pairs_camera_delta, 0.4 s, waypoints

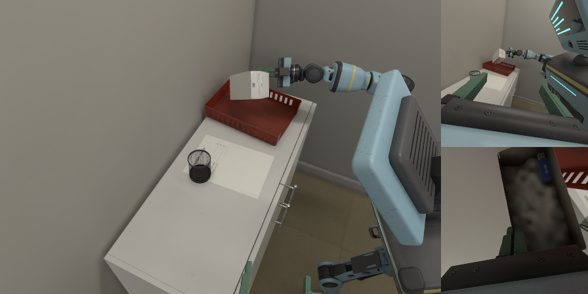R 155 -297 1233, -99 -4 15, -3 99 12, 4. L 116 263 632, 22 -69 68, 97 21 -10, 110. Camera 978, 1 -65 -76

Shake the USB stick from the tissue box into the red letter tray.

R: position x=+19 y=-11 z=+33 rotation rx=-11.6 ry=-4.4 rz=+13.0 grip=-4 | L: position x=+0 y=+0 z=+0
